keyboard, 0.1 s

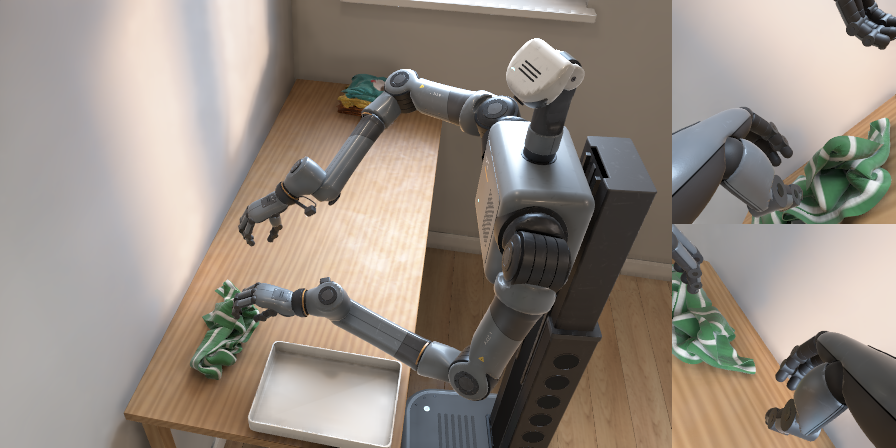R -188 1076 1156, -13 99 2, -96 -12 -25, 33, tips 17 22 124, 26 72 124, 6 72 124, -15 72 121. L -198 1115 941, -62 79 5, 77 62 -15, 33, tips 17 -22 124, 26 -71 125, 6 -72 124, -15 -72 121. Base. Camera 1208, 1 66 75, 100 -1 0

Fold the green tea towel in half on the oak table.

L> a4 f5 w2 q2 l1
